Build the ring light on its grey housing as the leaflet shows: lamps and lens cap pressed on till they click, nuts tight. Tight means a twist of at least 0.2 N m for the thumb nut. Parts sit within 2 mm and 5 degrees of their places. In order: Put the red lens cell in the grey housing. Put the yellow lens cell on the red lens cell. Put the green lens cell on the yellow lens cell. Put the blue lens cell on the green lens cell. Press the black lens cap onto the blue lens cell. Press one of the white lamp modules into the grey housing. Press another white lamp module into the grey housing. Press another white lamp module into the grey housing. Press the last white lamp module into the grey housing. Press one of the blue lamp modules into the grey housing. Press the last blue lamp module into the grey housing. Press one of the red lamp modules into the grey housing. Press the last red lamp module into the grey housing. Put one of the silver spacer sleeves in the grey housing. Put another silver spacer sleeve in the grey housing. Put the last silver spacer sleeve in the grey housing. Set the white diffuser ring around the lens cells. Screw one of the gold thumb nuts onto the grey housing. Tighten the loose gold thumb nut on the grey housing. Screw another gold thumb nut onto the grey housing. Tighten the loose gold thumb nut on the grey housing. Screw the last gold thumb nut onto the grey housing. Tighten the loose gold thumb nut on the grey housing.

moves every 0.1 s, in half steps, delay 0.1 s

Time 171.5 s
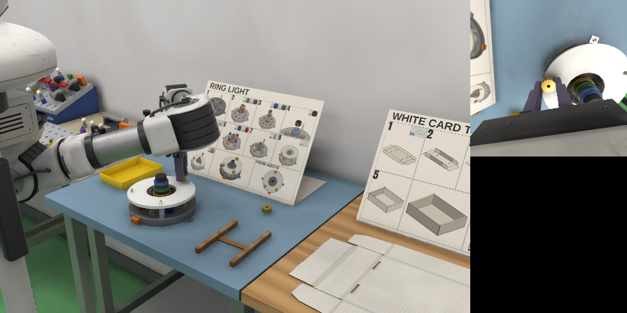C523 R461652574501600500470500404026e477582486

R498502501500610500500
R498502501500570500500
R498502501501528502500
hold
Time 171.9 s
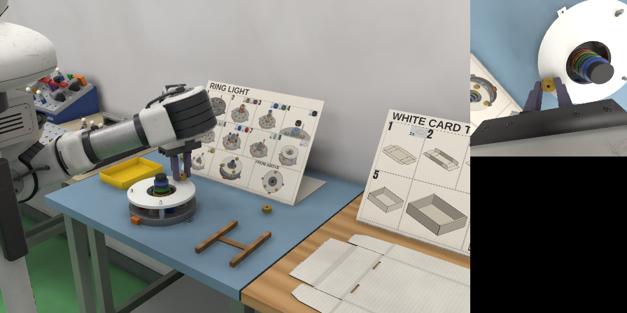C523 R461652574501600500420500440026e475577487

hold
R498502501500498500510
R498502501500498500509
hold
hold
